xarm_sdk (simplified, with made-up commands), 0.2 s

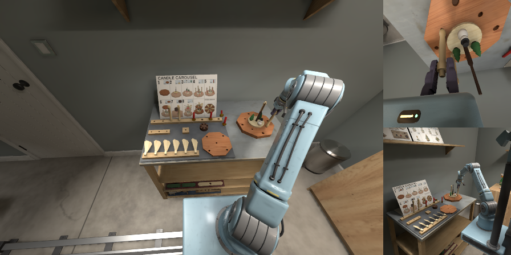R 591 -344 152, 17 0 -99, 0 100 0, 16. Base. Camera 19 181 661, 68 -3 -73, -5 -100 0
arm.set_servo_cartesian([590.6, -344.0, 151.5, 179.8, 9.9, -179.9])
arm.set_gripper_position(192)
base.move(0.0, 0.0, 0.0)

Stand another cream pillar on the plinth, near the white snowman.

arm.set_servo_cartesian([590.6, -344.0, 147.5, 179.8, 9.9, -179.9])
arm.set_gripper_position(2)
base.move(0.0, -0.1, 0.0)
